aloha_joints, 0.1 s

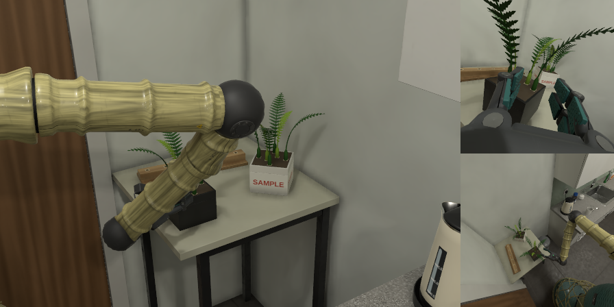R joints 84 33 30 121 -38 102 137, 639 -162 141, 99 12 1, 12 -99 0, 60. Torso joints 833. Base. Camera -254 -1130 893, 68 59 -44, 64 -77 -3
[1.470, 0.568, 0.521, 2.109, -0.665, 1.780, 2.400, 0.53, 0.833, 0.000, 0.000, 0.000]

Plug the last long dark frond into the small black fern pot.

[1.540, 0.620, 0.375, 2.152, -0.867, 1.709, 2.453, 0.53, 0.833, 0.000, 0.000, 0.000]
